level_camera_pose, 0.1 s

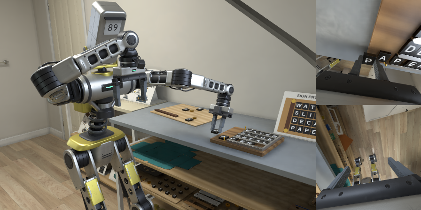R -103 212 947, 0 100 0, -70 0 -72, 110. L 278 459 1296, -29 91 -28, 71 0 -71, 33. Base. Camera 519, -1 24 97, 100 4 0
R474553487500600500430500428110 L570615574471591472571500429033 B500500500

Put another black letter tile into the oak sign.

L569615574471591472570500429025
